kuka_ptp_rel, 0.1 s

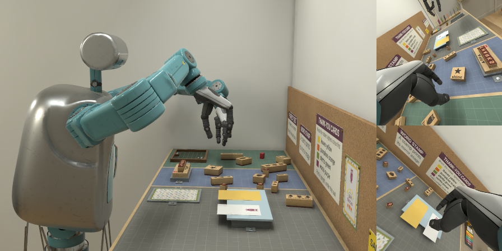R joints 138 65 -91 128 84 -97 75, 463 -283 1065, 0 0 -100, 96 -27 0, 17, tips 15 24 124, 16 69 126, 6 44 74. L joints 120 36 -107 74 136 -65 -48, 582 142 957, -12 -2 -99, -21 98 0, 18, tips 15 -24 125, 15 -70 126, 6 -43 74. Torso joints 193. Base. Camera 183 -1416 1276, 17 97 -16, 99 -17 0

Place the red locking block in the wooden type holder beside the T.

R: PTP_REL {A1 -0.03, A2 0.07, A3 -0.02, A4 0.05, A5 -0.03, A6 0.04, A7 -0.02}
R: GRIP(17.7)
L: PTP_REL {A1 2.34, A2 0.57, A3 -3.81, A4 0.70, A5 -1.87, A6 4.89, A7 9.05}
L: GRIP(18.0)
